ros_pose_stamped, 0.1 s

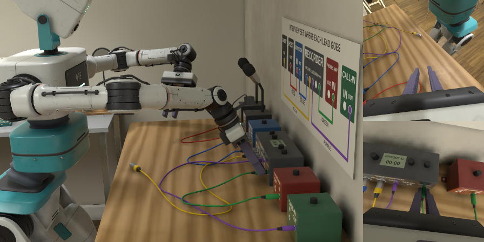R 696 -61 43, 50 7 -86, 13 -99 0, 12. L 377 317 113, -21 -58 -79, -94 34 0, 29. Base. Camera 651 -1472 598, -12 95 -27, 99 12 -4
right_pose: {position: {x: 0.6957, y: -0.0608, z: 0.0429}, orientation: {x: -0.962, y: -0.064, z: -0.263, w: 0.019}}
right_gripper: {position: 0.0124}
left_pose: {position: {x: 0.3768, y: 0.3173, z: 0.1130}, orientation: {x: 0.542, y: -0.774, z: 0.186, w: 0.269}}
left_gripper: {position: 0.0287}
base: {forward: 0.0000, left: 0.0000, turn_left: 0.000}

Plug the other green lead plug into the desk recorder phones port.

right_pose: {position: {x: 0.6941, y: -0.0610, z: 0.0428}, orientation: {x: -0.962, y: -0.063, z: -0.264, w: 0.019}}
right_gripper: {position: 0.0234}
left_pose: {position: {x: 0.3765, y: 0.3172, z: 0.1132}, orientation: {x: 0.542, y: -0.774, z: 0.186, w: 0.269}}
base: {forward: -0.0001, left: 0.0000, turn_left: 0.000}
